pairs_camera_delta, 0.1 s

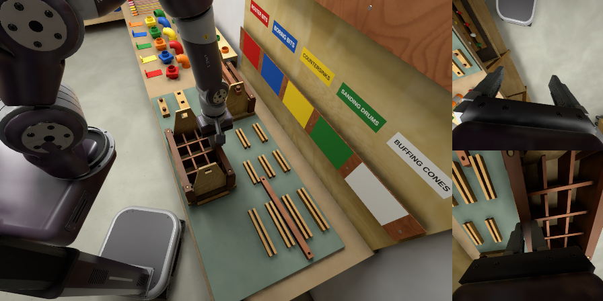R -33 -27 693, 0 55 83, -92 33 -21, 19. L -613 -286 645, 0 55 83, -99 -11 7, 94. Base. Camera 679, 0 -55 -83

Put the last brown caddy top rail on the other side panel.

R: position x=+1 y=+2 z=+4 grip=-10 | L: position x=+0 y=+0 z=+0 rotation rx=+0.0 ry=+0.0 rz=+0.0 | base forward=+0 left=+0 turn_left=+0.0
